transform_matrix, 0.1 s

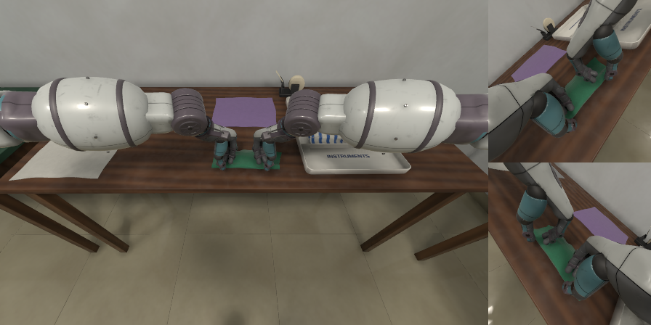R 663 -68 833, -18 1 -98, 89 43 -16, 20, tips 21 38 153, 30 79 154, 6 78 155. L 663 65 836, -18 0 -98, -89 42 16, 20, tips 21 -38 153, 30 -78 154, 6 -78 154. Base. Head 0 49. Camera 233 0 1322, 66 0 -75, 0 -100 0
right matrix: -0.420 0.890 -0.179 0.663 0.904 0.428 0.007 -0.068 0.083 -0.159 -0.984 0.833; gripper: 0.020; thumb: 0.021 0.038 0.153; index: 0.030 0.079 0.154; middle: 0.006 0.078 0.155
left matrix: -0.415 -0.893 -0.177 0.663 -0.907 0.421 0.003 0.065 0.072 0.162 -0.984 0.836; gripper: 0.020; thumb: 0.021 -0.038 0.153; index: 0.030 -0.078 0.154; middle: 0.006 -0.078 0.154
base: 0.000 0.000 0.000
head: 0.003 0.849

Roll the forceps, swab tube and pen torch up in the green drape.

right matrix: -0.420 0.890 -0.177 0.673 0.904 0.428 0.007 -0.068 0.082 -0.157 -0.984 0.835; thumb: 0.022 0.037 0.153; middle: 0.006 0.079 0.154
left matrix: -0.414 -0.893 -0.176 0.670 -0.907 0.421 0.002 0.065 0.072 0.160 -0.984 0.837; index: 0.030 -0.078 0.155; middle: 0.006 -0.079 0.154
head: 0.004 0.848
